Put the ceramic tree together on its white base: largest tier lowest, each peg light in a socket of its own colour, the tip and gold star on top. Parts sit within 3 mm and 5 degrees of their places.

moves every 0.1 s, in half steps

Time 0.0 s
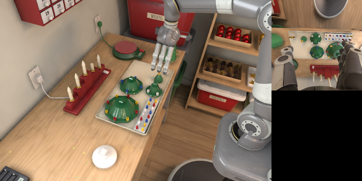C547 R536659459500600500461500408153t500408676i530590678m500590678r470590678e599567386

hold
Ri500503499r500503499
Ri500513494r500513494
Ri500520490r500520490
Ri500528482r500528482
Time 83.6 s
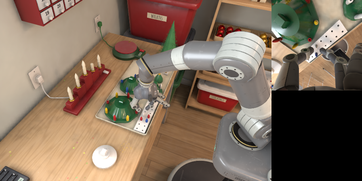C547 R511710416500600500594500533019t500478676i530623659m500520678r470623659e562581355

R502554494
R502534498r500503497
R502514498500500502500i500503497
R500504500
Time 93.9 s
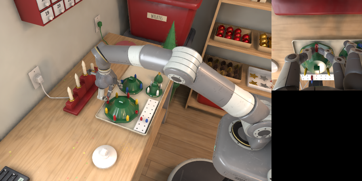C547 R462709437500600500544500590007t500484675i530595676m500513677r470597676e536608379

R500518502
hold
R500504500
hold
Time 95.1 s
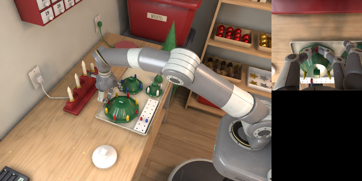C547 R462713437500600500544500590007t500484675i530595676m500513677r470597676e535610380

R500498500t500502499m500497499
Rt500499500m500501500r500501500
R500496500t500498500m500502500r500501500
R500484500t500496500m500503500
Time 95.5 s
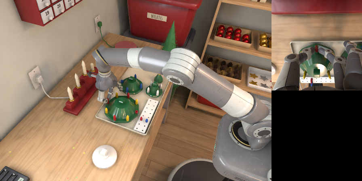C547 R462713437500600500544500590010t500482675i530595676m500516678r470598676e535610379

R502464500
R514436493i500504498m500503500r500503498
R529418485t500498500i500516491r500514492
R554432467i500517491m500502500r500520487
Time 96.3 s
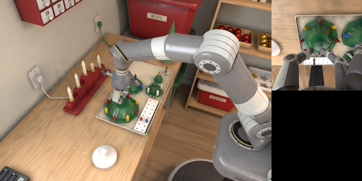C547 R486699423499600500544501590018t500479675i530621660m500520678r470622659e553587368

R590534448i500505496r500503497
R590536448
R586540450i500501499r500501499
R564548461r500505496e519490481
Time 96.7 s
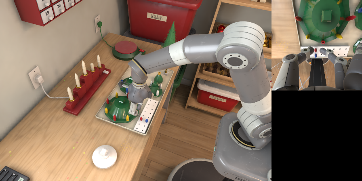C547 R503707413499600500544501590018t500479675i530625657m500520678r470621661e565578363

R541554476r500505496e495504486
R519548489r500503497e484510497
R506532498
R502514500
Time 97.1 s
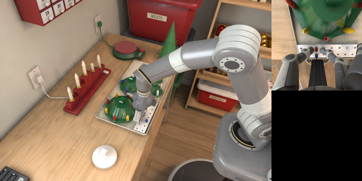C547 R508717409500600500544500590018t500479675i530624657m500520678r470623659e563580362

R500504500r500503497
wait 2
Rt500504500m500496500r500502498
R498500498r500502498
hold
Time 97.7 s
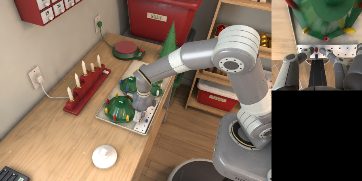C547 R508717409500600500544500590014t500481675i530624657m500518678r470622660e562580362

R500498500t500504500m500496500
R502486500m500496500
R500478500t500504500m500496500
R500482500t500501500i500499501m500497499
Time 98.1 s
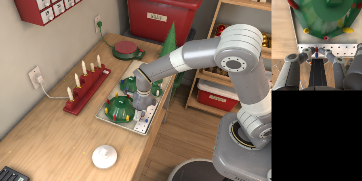C547 R508714409500600500544500590009t500483676i530624657m500516678r470622660e564579361

Rt500503498i500495504m500492496r500499500
Rt500506497i500493506m500488495r500495504
Ri500492506m500490495r500492506
R500498502t500507497i500492506m500490496r500494505
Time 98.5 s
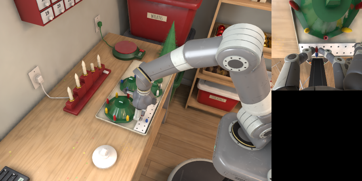C547 R508714409500600500544500590007t500483675i530620661m500514677r470616665e564579361

R496486506i500492506r500496503
R493474514i500492505r500498501
R482474533t500507498i500492505
R472480549i500492505
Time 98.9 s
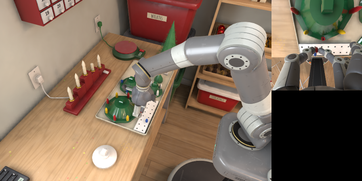C547 R506709413500600500544500590007t500484675i530609668m500514677r470608670e565578362

R474490547i500492505r500496502
R484496533i500492504r500494503
R493498514i500492504r500494503
R498498504i500493504r500494503
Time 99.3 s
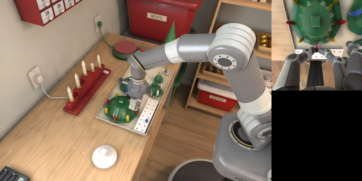C547 R502708420500600500544500590007t500484675i530600673m500514677r470603672e561581366

Ri500495503r500494503
Rr500494503
R500502500
R500508500r500496502
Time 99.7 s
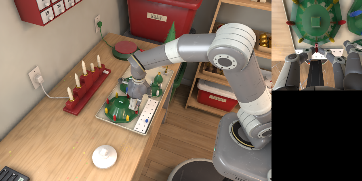C547 R502708420500600500544500590007t500484675i530595676m500514677r470597675e561581366

R500516500
R500520500
R500518502
R500510502
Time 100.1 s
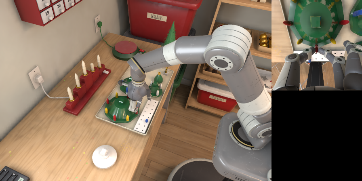C547 R502711420500600500544500590007t500484675i530595676m500514677r470595677e559582366

R500504500
hold
hold
R500506500
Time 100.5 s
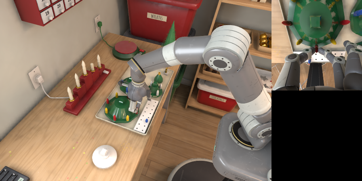C547 R502712420500600500544500590007t500484675i530595676m500514677r470595677e559583366

R500514500
hold
hold
hold
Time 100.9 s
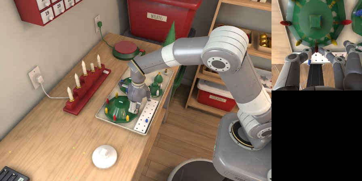C547 R502714420500600500544500590007t500484675i530595676m500514677r470595677e558583366

R500502500
Rt500505498m500493497
R500500500t500502499m500497499
Rt500499500m500501500
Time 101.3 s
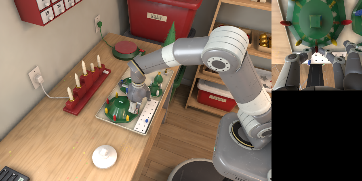C547 R502714420500600500544500590008t500484675i530595676m500515677r470595677e558583366

Rt500498500m500502500
R500498500t500496500m500503500
R500488500m500503500
R504476498
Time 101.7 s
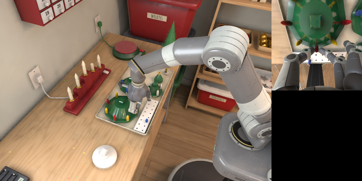C547 R502713420500600500544500590014t500481675i530595676m500517678r470595677e558583366

R521470479t500498500i500514492m500502500r500515492
R540474458t500498500i500517491r500519490
R553488443i500520488m500501500r500519489
R557508439i500516489r500514490
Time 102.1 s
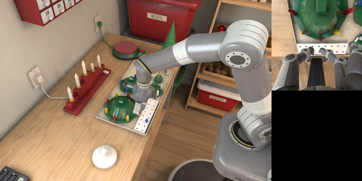C547 R508708414499600500544500590017t500479676i530608670m500519678r470609669e568576363

R540530458i500513490r500512490
R519542481
R504538494i500505495m500501500r500509492
R502526498r500506494
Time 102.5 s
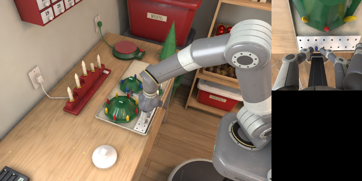C547 R515715406500600500544500590018t500478676i530623659m500519678r470619662e569576361

R502512500i500502498
Rr500505496
hold
Rr500505496
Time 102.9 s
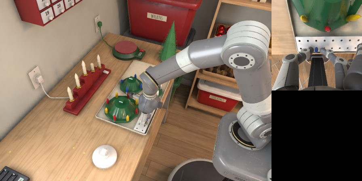C547 R515717406500600500544500590019t500478676i530625656m500520678r470622660e567577361

Rt500503500m500497500
Rt500504500m500496500
hold
Rt500504500m500496500
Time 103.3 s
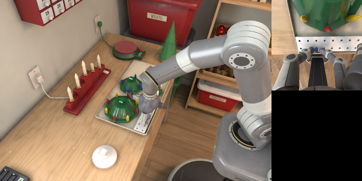C547 R515717406500600500544500590013t500481676i530625656m500517678r470625657e567577361

R498498500t500504500m500496500
R498488500t500504500m500496500
R500478500t500501500m500498500
R502482500t500503498i500497503m500494497r500498502
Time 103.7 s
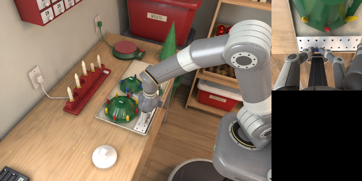C547 R515714406500600500544500590009t500483676i530625656m500516679r470625657e569576361

Rt500505497i500493506m500489495r500494505
Rt500506497i500493506m500489495r500493506
Rt500507498i500492506m500489496r500492506
R500496502t500507498i500492506m500490496r500492506
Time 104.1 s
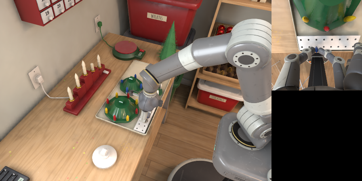C547 R515714406500600500544500590007t500483675i530618662m500514677r470618663e570575361

R494478510i500492506r500492506
R487460523i500492505r500492505
R476456549i500492505r500492505
R464462576i500492505r500492505
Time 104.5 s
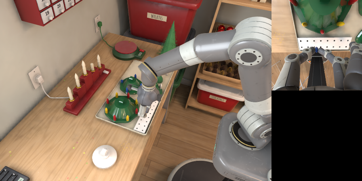C547 R513708410500600500544500590007t500484675i530609668m500514677r470609669e571575363

R456474590i500492505r500492505
R455482594i500492505r500492505
R455486594
R455488594
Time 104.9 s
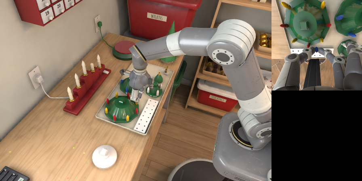C547 R503702432500600499544500590007t500484675i530600675m500514677r470600675e560581371

R454488592
R455486594i500499500r500500499
R455486594
R454488592
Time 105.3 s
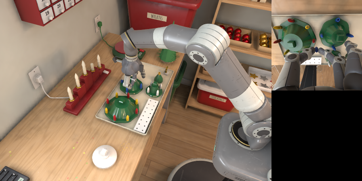C547 R493699453500600499544500590007t500484675i530598675m500514677r470598675e550591383

R454492592i500498501r500497501
R456500592
R458520588
R464538578
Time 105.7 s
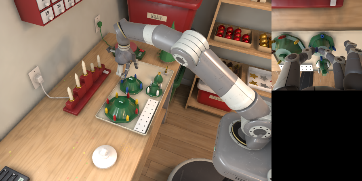C547 R484698471501600499544500590007t500484675i530596676m500514677r470596676e543606399

R476546549
R489542521
R496524504
hold
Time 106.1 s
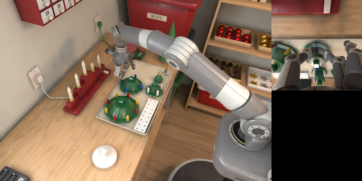C547 R480708480500600499544501590007t500484675i530596676m500514677r470595676e540615406

hold
hold
R500506500
R500516500
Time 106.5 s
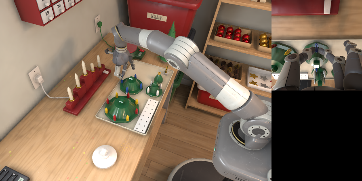C547 R480708480500600500544500590007t500484675i530596676m500514677r470595676e540615405

R500520500
R500516500
R502510500
hold
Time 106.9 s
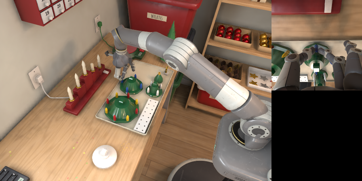C547 R480712480500600500544500590007t500484675i530596676m500514677r470595676e540616406

hold
hold
R500508498
R500514498
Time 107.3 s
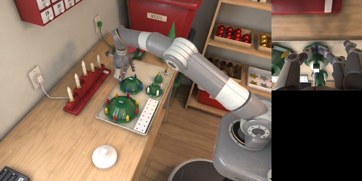C547 R480712480500600500544500590007t500484675i530596676m500514677r470595676e539616406

hold
hold
R500502500
hold
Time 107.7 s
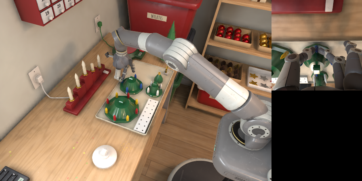C547 R480714480500600500544500590007t500484675i530596676m500514677r470595676e539617406

hold
hold
R500500500t500504499m500495499
R500498500t500501500m500499500
Rt500498500m500501500
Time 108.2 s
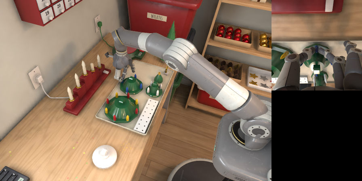C547 R480714480500600500544500590008t500483676i530596676m500514678r470595676e539617406

R500498500t500497500m500503500
R500488500t500496499m500504499
R500472496t500492500i500508496m500508500r500508496
R501456476t500492500i500517490m500508500r500519490
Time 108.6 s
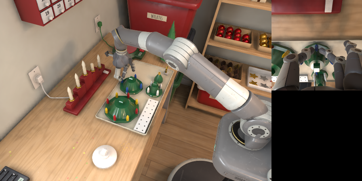C547 R480711479500600500544500590016t500479675i530597676m500519677r470596675e540615405

R502448452502498500500i500517490r500520488
R505454430502496498500t500496500i500516489m500504500r500517489
R506464414i500514489r500507494e510448427
R505476406500498498500i500511491r500506495
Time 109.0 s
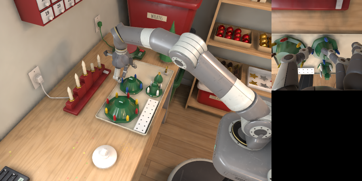C547 R481702468500600501542499591028t500473676i530615665m500525678r470615665e542604393

R505482404502496498500i500508494r500506495
R505484404502496498500r500507494
R505486404500496498500
R503490406500496498500
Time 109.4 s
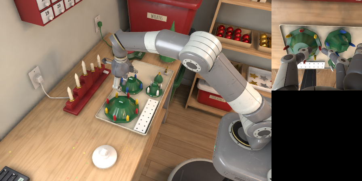C547 R482698447500600502540498592030t500473676i530625657m500526678r470623658e547594377

R504496412r500502498
R503504434500498498500
R502512460
R501510482r500503497
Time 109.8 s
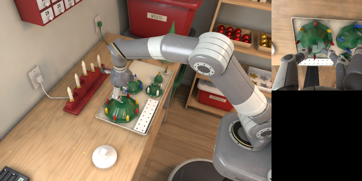C547 R482698430501600503538497592030t500473676i530625657m500526678r470623659e551589369

hold
hold
R500500500
R500504500
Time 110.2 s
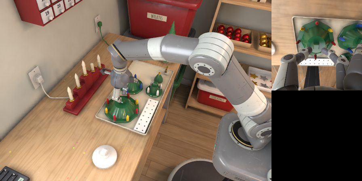C547 R482699428501600502538497592030t500473676i530625657m500526678r470622659e551589369

R500514500
R500526500
R500528500
R500524500
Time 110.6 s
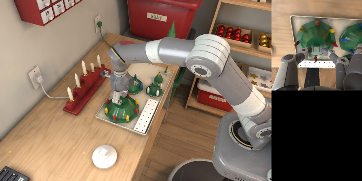C547 R482704428501600502538497592030t500473676i530625657m500526678r470622659e549591369

R500518500
R500514500
R500508500
hold
